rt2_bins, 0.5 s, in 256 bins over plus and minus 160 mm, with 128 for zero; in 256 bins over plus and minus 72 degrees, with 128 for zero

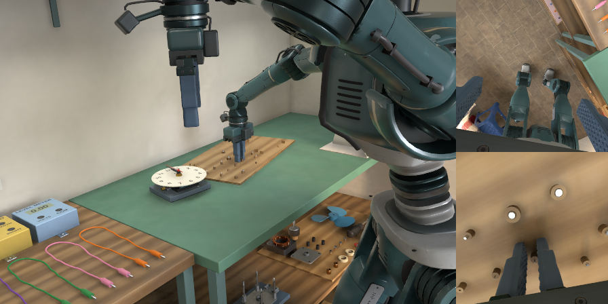R 290 -727 20, 0 0 -100, -68 -73 0, 13. L 392 141 410, 0 0 -100, 0 -100 0, 110. Base. Camera 352 836 571, -1 -95 -32, -100 3 -5

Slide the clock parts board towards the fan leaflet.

0 124 149 158 128 128 128 231 128 128 128 128 128 128 0 128 128 128
